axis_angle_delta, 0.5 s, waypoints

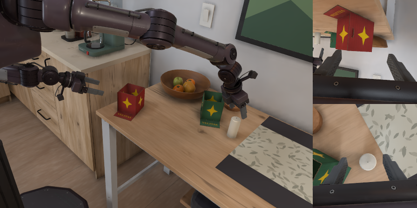R 601 -656 949, 37 -24 -90, -55 -84 0, 68. L 382 -86 937, 76 -52 -40, 56 83 0, 88. Base. Camera -316 -830 1515, 71 44 -55, 56 -82 7

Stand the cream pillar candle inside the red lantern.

right position: 0.0 -0.6 -5.8; rotation: 0.54 0.84 -0.10 0.2; gripper: 5.9
left position: 0.0 0.0 0.0
base: 0.0 0.0 0.0
